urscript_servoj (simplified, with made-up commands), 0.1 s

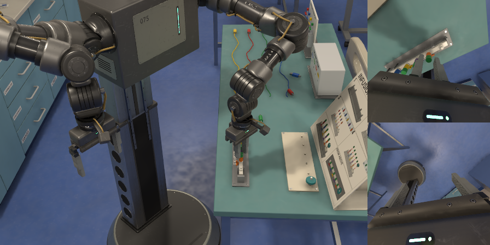R joints -19 123 17 139 -62 16 153, 334 -425 342, 0 0 -100, 0 -100 0, 110. L joints 82 7 -113 102 -68 -13 1, 422 62 91, 0 0 -100, -6 -100 0, 26. Torso joints 892. Camera 1141 -854 1138, -58 53 -62, 71 70 -6
right: servoj([-0.3364, 2.1499, 0.2923, 2.4200, -1.0879, 0.2784, 2.6729])
right: rq_move(0)
left: servoj([1.4351, 0.1217, -1.9649, 1.7889, -1.1945, -0.2194, 0.0209])
left: rq_move(196)
set_torso([0.892])

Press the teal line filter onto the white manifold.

right: servoj([-0.3381, 2.1497, 0.2923, 2.4191, -1.0875, 0.2777, 2.6722])
left: servoj([1.4425, 0.1221, -1.9607, 1.7908, -1.1989, -0.2114, 0.0219])
